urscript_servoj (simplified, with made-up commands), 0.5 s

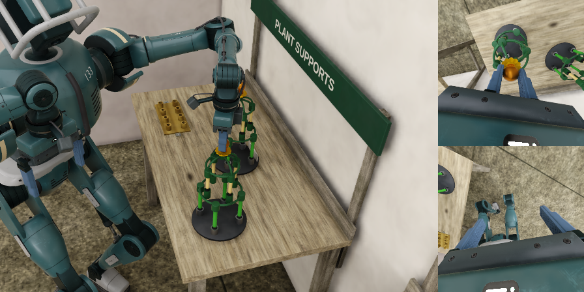R joints 133 55 -95 125 -53 100 -108, 300 -198 1061, 1 0 -100, 0 -100 0, 110. L joints 105 51 -93 106 101 -96 83, 437 224 951, -1 1 -100, -46 89 1, 30. Torso joints 299. Base. Camera 979 -611 1740, -43 65 -63, 81 58 4
right: servoj([2.3173, 0.9643, -1.6648, 2.1805, -0.9247, 1.7467, -1.8869])
right: rq_move(0)
left: servoj([1.8248, 0.8894, -1.6196, 1.8536, 1.7663, -1.6796, 1.4447])
left: rq_move(186)
set_torso([0.299])
set_base([0.000, 0.000, 0.0000])

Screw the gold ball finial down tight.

right: servoj([2.3171, 0.9640, -1.6648, 2.1793, -0.9247, 1.7472, -1.8876])
left: servoj([1.7994, 0.8937, -1.5899, 1.8519, 1.7576, -1.6861, 0.3440])
left: rq_move(193)
set_base([0.000, 0.000, -0.0003])
